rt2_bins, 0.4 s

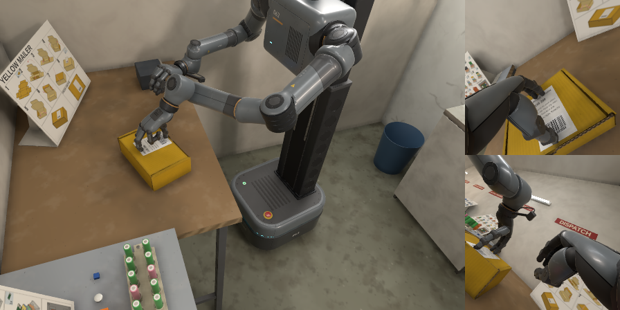R 544 -204 946, 81 31 -50, 43 26 86, 12, tips 17 33 123, 25 62 124, 6 61 124, -13 40 66. L 638 -12 887, 4 0 -100, -98 -17 -4, 82, tips 16 1 124, 28 -94 125, 6 -100 124, -13 -40 67. Base. Camera 866 867 1743, -37 -58 -72, -87 49 5

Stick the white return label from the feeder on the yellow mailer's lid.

0 128 128 128 128 128 128 222 128 128 128 128 128 128 128 128 128 128 128 128 128 128 128 128 128 128 81 129 120 129 128 132 129 128 135 129 128 128 125 128 128 128
